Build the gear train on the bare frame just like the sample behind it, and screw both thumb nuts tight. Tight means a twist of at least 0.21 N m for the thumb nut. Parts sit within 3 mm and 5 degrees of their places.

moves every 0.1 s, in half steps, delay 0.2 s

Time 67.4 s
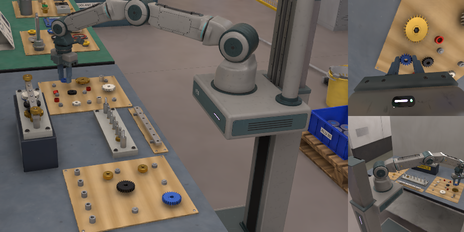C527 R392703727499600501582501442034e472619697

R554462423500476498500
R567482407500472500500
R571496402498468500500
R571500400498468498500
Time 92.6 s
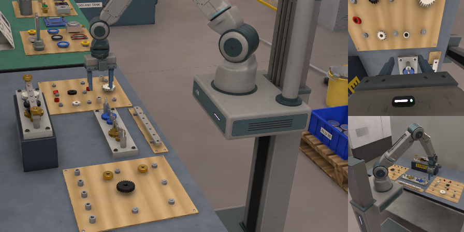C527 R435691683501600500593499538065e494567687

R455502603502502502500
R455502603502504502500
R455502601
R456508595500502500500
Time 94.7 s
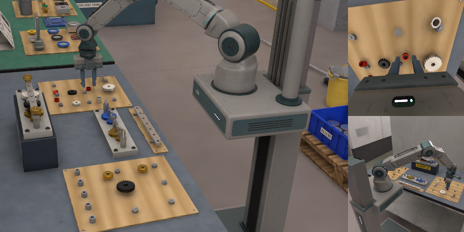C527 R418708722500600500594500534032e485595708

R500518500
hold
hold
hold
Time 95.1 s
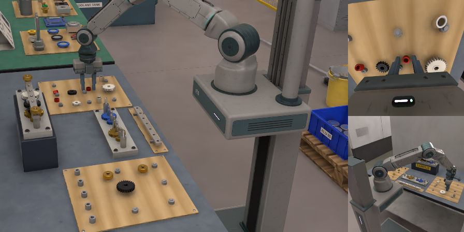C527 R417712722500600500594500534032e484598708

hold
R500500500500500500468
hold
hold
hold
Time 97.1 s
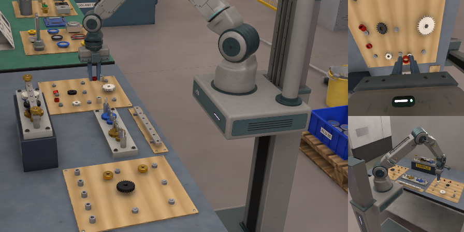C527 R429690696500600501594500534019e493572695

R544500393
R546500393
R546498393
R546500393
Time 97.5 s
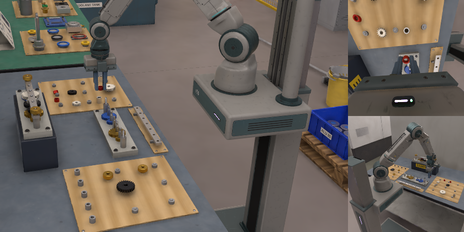C527 R437690674500600501594500534019e494565684

R546500393
R546500395
R546500395
R538508412
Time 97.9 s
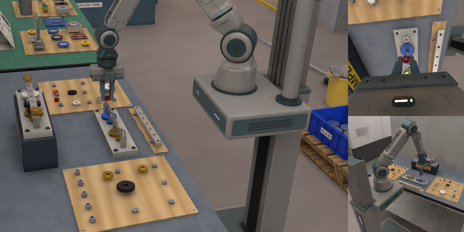C527 R447690653500600501594500534019e495561671

R527522438
R513526468
R504516489
hold
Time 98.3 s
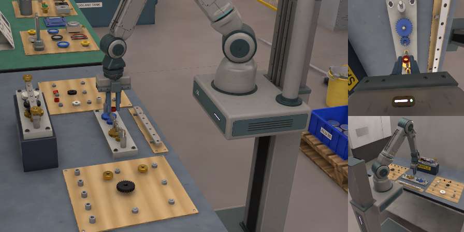C527 R453693637500600501594500534019e495560660

hold
R500500500
hold
R502506500
R502514500500498500500
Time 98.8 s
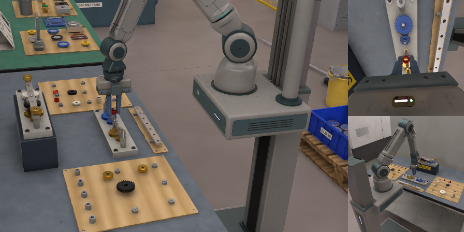C527 R454694636500600500594500534019e494561659

R502522500
R500526500
R500524500
R500524500
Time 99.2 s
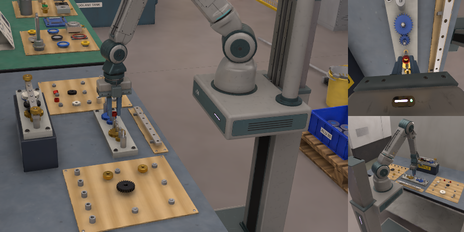C527 R454696636500600500594500535019e492562658

R500526500
R500530500
R500532500
R500530500
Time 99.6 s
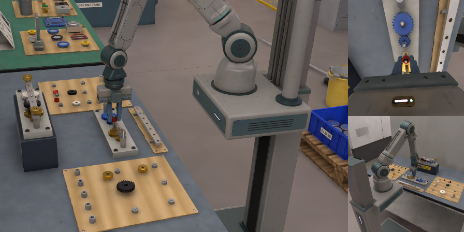C527 R454701637500600501594500535019e489565657

R500524502
R500520500
R500512500
hold
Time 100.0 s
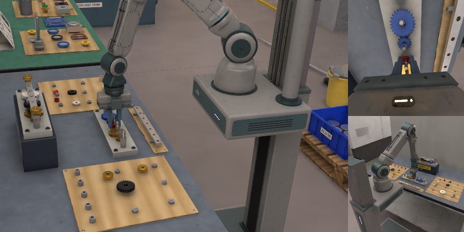C527 R454707637500600500594500535019e486569655

hold
R500500500500500500527
hold
hold
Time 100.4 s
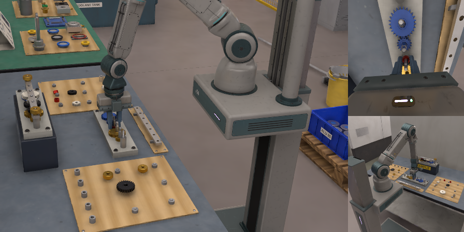C527 R454709636500600500594500535019e485570655

hold
R500484500
R498452500
R495424505
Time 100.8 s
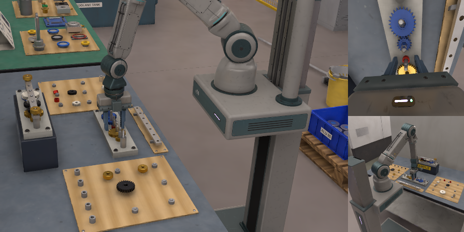C527 R454709636500600501594500535046e485570655

R491412515e553446529
R476428536500502500500
R454458564
R439486590500504500500
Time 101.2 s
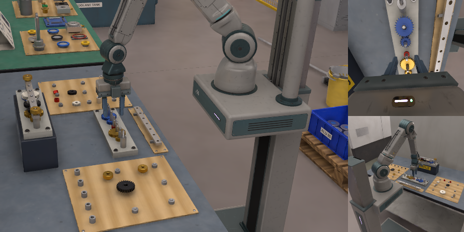C527 R453694638500600501594500535046e492562659

R433500601
R433500601500504500500
R431500598500504500500
R431502598500504500500
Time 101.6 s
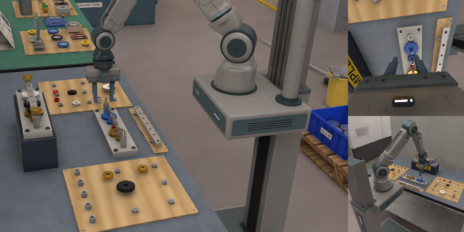C527 R441691656500600500595500533046e493562670

R433502599500504500500
R433500599
R433500599500504502500
R431500598
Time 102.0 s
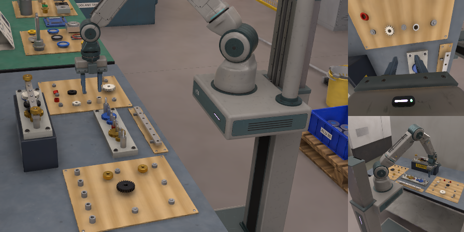C527 R427691675501600500595500530046e489569682

R433500599502504500500
R433502599502504500500
R433502599
R442516586500502502500
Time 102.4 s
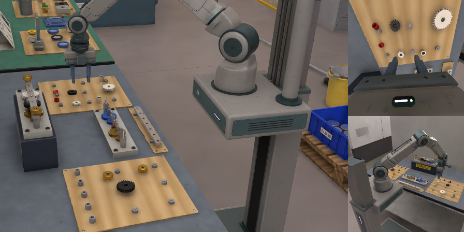C527 R414690695501600500596499528046e485579691

R457540561
R477560532
R489562512
R498544502
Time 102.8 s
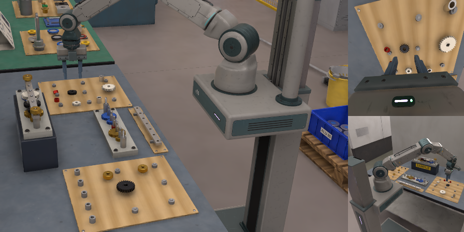C527 R404696711500600499596500526046e480593698

R500522498502502500500
hold
hold
hold
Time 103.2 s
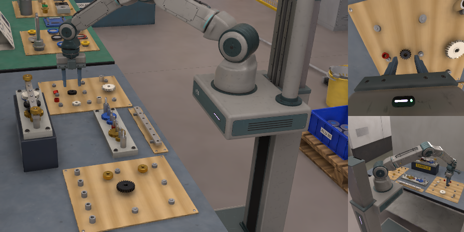C527 R403703711500600500597500526046e477600699

R498520502500506500504
R498540502500512500500
R498548502500512500500
R498534500
R500518498
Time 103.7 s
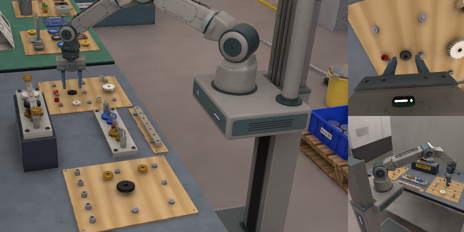C527 R403707712500600500598500522050e476603699

hold
hold
R500500500
hold
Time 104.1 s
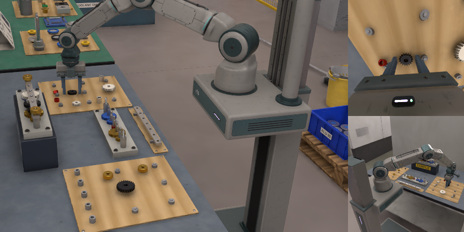C527 R402712711500600500598500519050e475606699

R500500500500500500460
R500500500500500500460
R500500500500500500463
hold
hold
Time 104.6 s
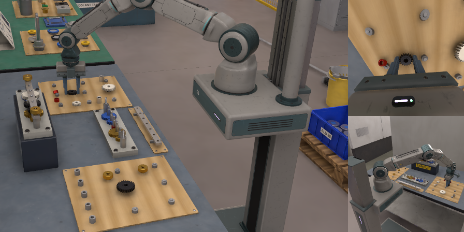C527 R402712712500600500598500519036e475606699

hold
R500484500
R500456500
R500426500
R502412500
R509416487
R524430462
